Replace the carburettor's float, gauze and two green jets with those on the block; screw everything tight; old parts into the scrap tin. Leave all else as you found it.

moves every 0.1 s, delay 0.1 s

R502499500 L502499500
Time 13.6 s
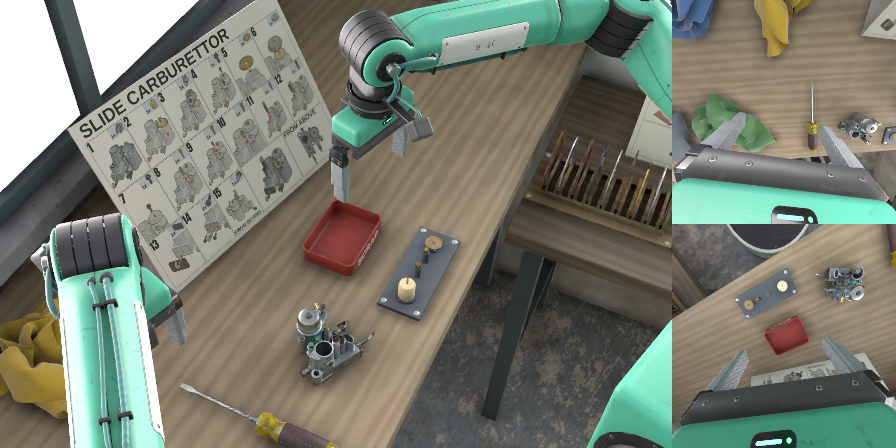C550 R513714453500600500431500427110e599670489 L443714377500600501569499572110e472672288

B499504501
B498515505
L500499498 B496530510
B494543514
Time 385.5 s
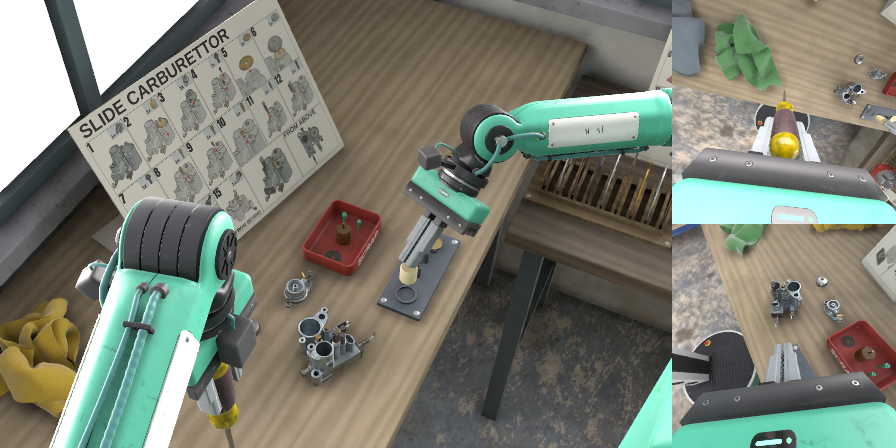C550 R525735435449571451431500572002e647702470 L473683352505600498541500591031e454654265

R478467486e470491507
R461485478e453494509
R452495474e444496508
R452500473
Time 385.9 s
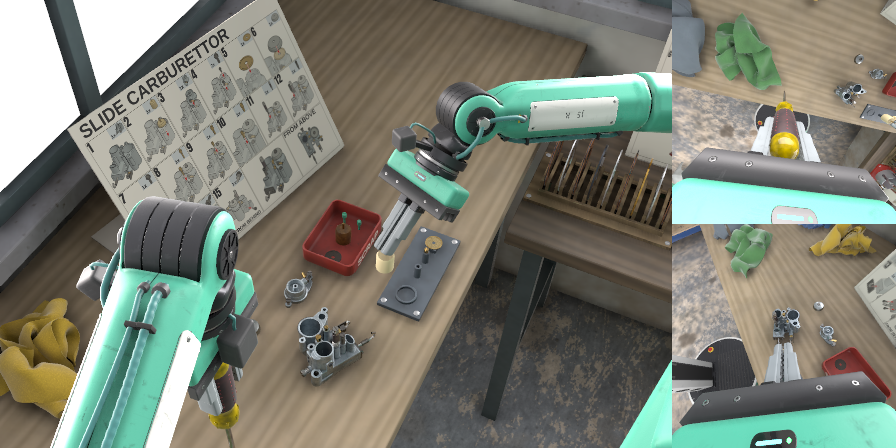C550 R511726427449571451431500572002e630699473 L473683352505600498541500591031e454654265

R457505475
R464511479
R479520487
R493523495
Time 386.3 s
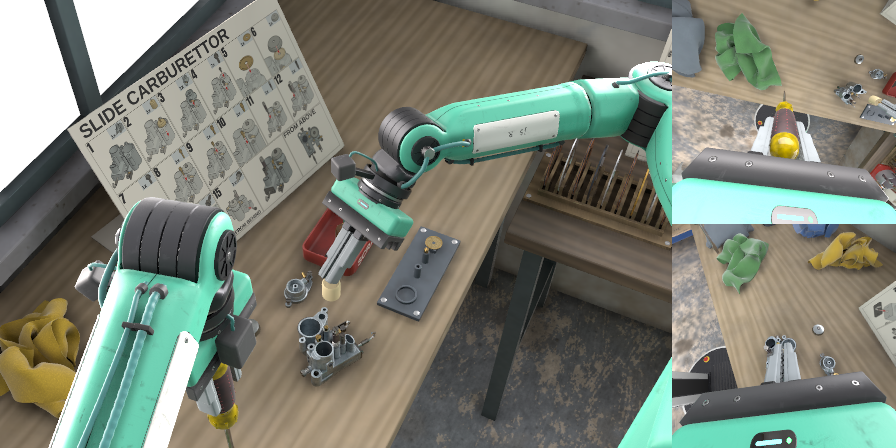C550 R496731418450571451431500572002e613701473 L473683352505600498541500591031e454654265

R500515500
hold
hold
hold
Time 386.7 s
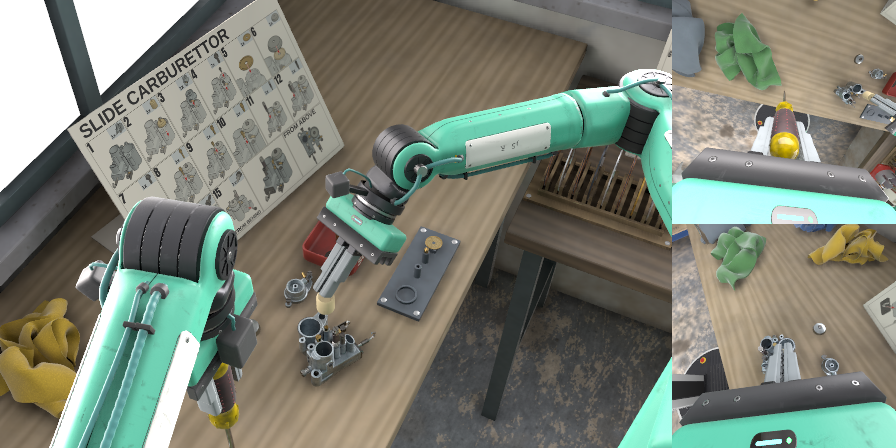C550 R495735418449571451431500572002e613703473 L473683352505600498541500591031e454654265

hold
R501499499
R502499499
hold
hold
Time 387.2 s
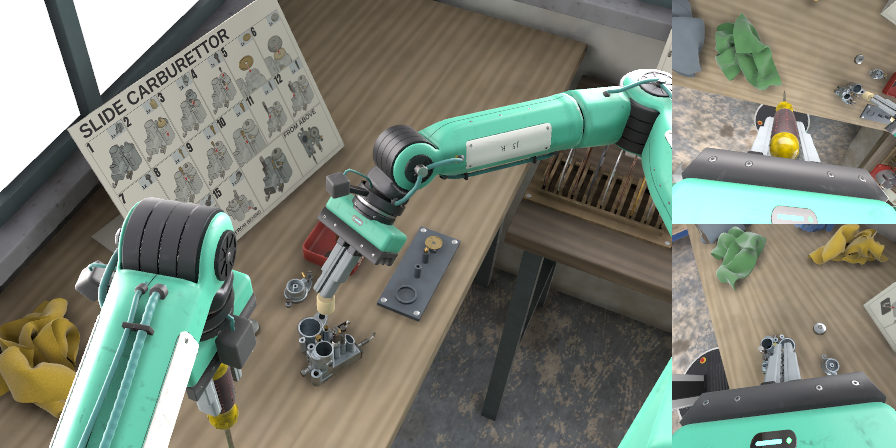C550 R496735418449571451431500572002e613703473 L473683352505600498541500591031e454654265

hold
R493500492
R486501486
R486503487
R491505492
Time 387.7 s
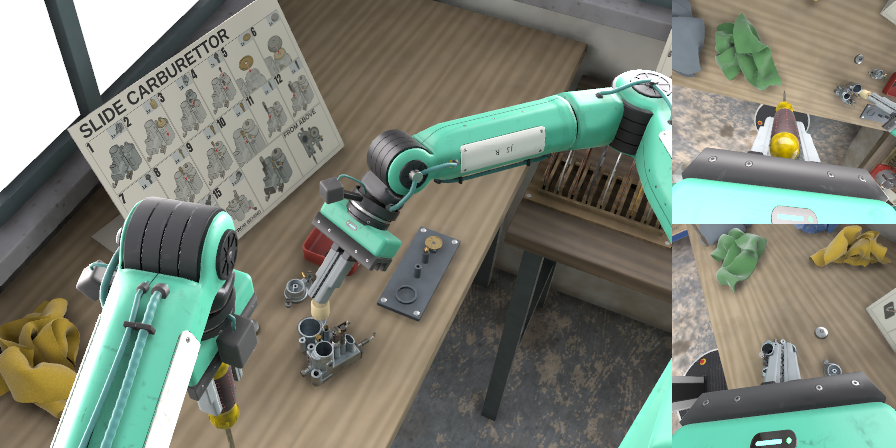C550 R492736415449571451431500572002e607703473 L473683352505600498541500591031e454654265

R497506496
R500506498e496500499
R501507499
R501509499
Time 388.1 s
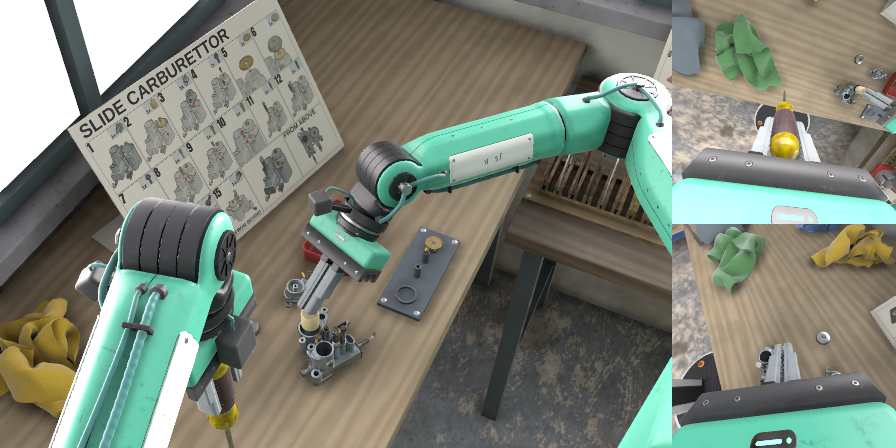C550 R490739413449571451431500572002e606703472 L473682352505600498541500591031e454653265

R501511499
R501511500
R501512500
R501512499
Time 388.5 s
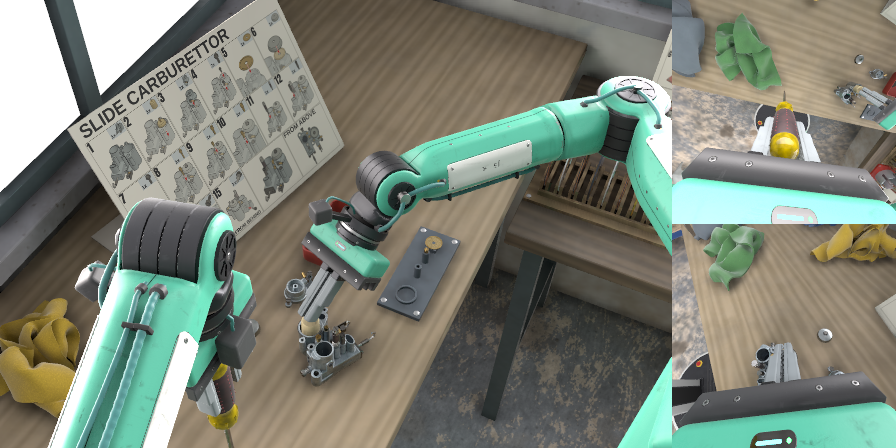C550 R490744414449571451431500572002e606706472 L473683352505600498541500591031e454654265

R501512499
R501511499
R501506499
hold
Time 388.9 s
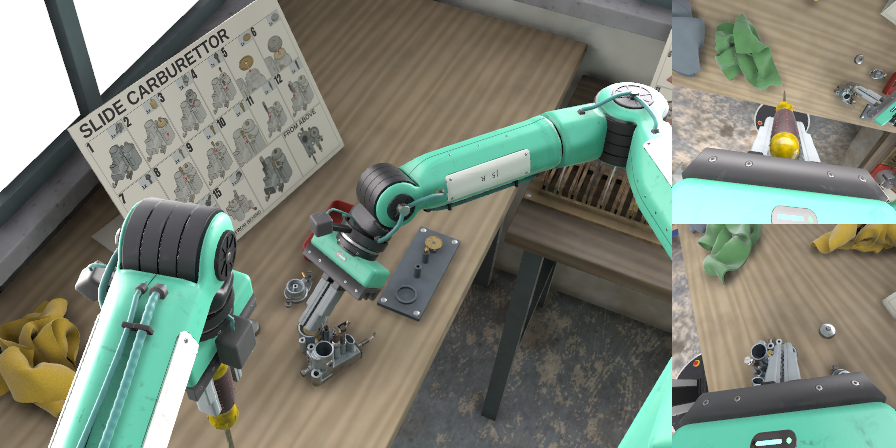C550 R490749413449571451431500572002e606708472 L473683352505600498541500591031e454654265

hold
R500500500
R500501500
R501502499
R501502499
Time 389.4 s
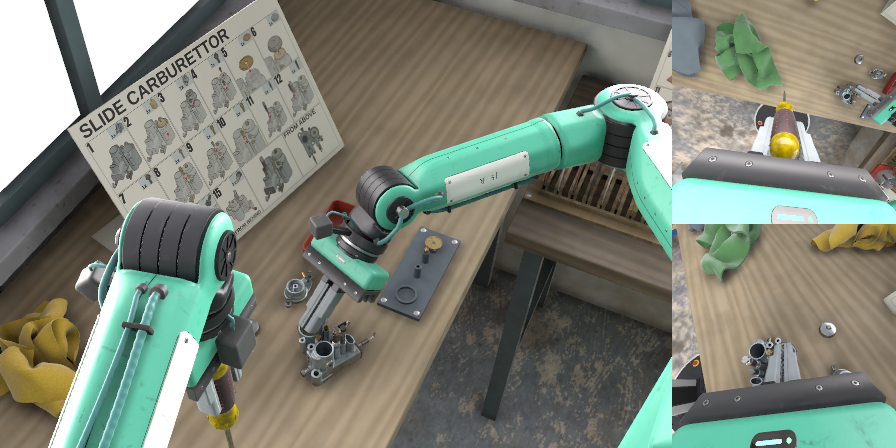C550 R490750413449571451431500572002e606708472 L473683352505600498541500591031e454654265

R501502500
R501502500
R501502500
R501502499
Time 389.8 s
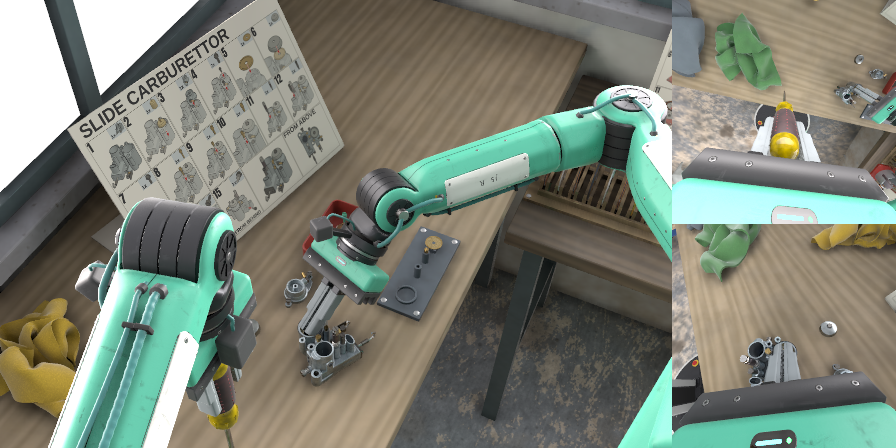C550 R490751413449571451431500572002e606709472 L473683352505600498541500591031e454654265

R501499499
hold
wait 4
R501499499500500500506
hold
